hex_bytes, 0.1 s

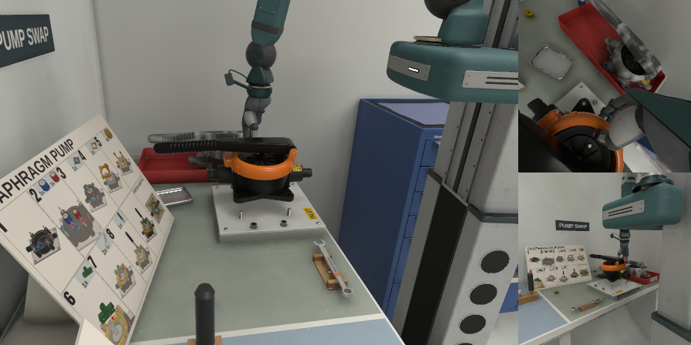R 1 321 909, 14 80 -58, -19 60 78, 15, tips 17 36 123, 24 65 125, 5 66 125. Base. Camera 478, 2 39 92, 100 -4 0

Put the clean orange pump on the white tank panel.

80D81185381F7CB80BFF6800800800800800800800800800800800800
